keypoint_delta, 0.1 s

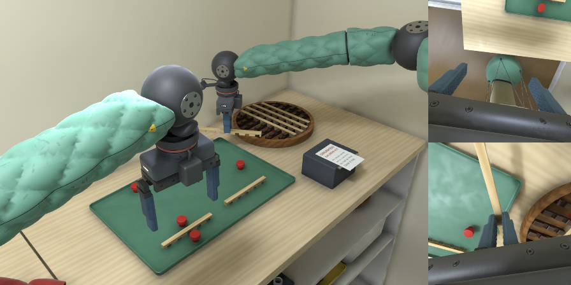R 17 680 1144, 0 100 0, 20 0 98, 11. L -70 472 536, 0 100 0, 81 0 59, 110. Camera 769, -2 54 84, 100 4 0

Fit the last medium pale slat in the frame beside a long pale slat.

R548501543499500513505500488 L501500501499500500499500500
